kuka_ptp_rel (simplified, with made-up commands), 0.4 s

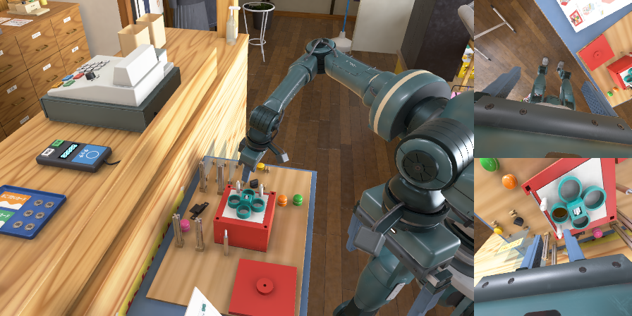R joints 24 93 -39 122 -108 78 86, 334 -448 194, 7 -20 -98, 79 61 -7, 37. L joints 112 30 -82 99 -68 105 -106, 406 94 448, 0 0 -100, 0 -100 0, 110. Torso joints 489. Base. Camera 717 275 876, -34 -72 -61, -91 42 1

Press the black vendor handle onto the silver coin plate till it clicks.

R: PTP_REL {A1 -2.18, A2 7.99, A3 -10.92, A4 5.21, A5 -19.91, A6 1.71, A7 33.94}
L: PTP_REL {A1 0.11, A2 -0.05, A3 0.06, A4 -0.08, A5 0.09, A6 0.10, A7 0.02}
SET_torso({t1 -0.9})
